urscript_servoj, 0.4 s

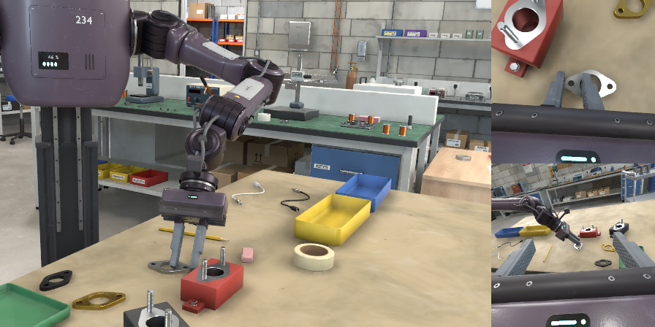R joints -17 37 30 125 -62 24 -125, 441 -200 252, 51 85 -7, 84 -52 -14, 110. L joints 62 46 -79 88 -42 -20 -94, 622 147 16, 50 -30 -81, -50 -86 1, 23. Torso joints 717. Camera 1377 -67 362, -90 38 -22, 38 93 5
servoj([-0.2905, 0.6498, 0.5305, 2.1847, -1.0750, 0.4169, -2.1892]) # right
rq_move(0) # right
servoj([1.0824, 0.8013, -1.3723, 1.5383, -0.7266, -0.3426, -1.6492]) # left
rq_move(201) # left
set_torso([0.717])

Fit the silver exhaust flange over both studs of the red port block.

servoj([1.0859, 0.8025, -1.3698, 1.5434, -0.7336, -0.3443, -1.6441]) # left
rq_move(255) # left
